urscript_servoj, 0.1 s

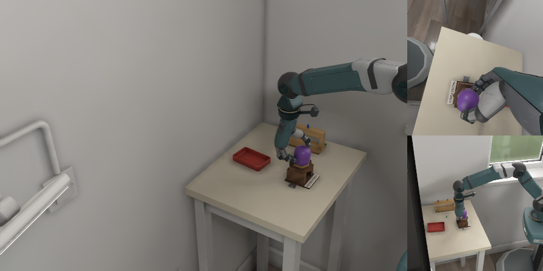R joints -11 32 81 67 -66, 583 76 104, -13 -59 -80, 18 78 -60, 49, tips 15 10 124, 21 74 125, 3 74 125. Torso joints 473. Camera -292 992 923, 72 -47 -51, -57 -82 -5
servoj([-0.1904, 0.5639, 1.4079, 1.1639, -1.1511])
rq_move(125)
set_thumb([0.015, 0.010, 0.124])
set_index([0.021, 0.074, 0.125])
set_middle([0.003, 0.074, 0.125])
set_torso([0.473])

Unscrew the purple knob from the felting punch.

servoj([-0.2072, 0.5089, 1.5000, 1.1359, -1.6316])
rq_move(166)
set_thumb([0.015, 0.016, 0.124])
set_index([0.021, 0.069, 0.125])
set_middle([0.004, 0.070, 0.124])
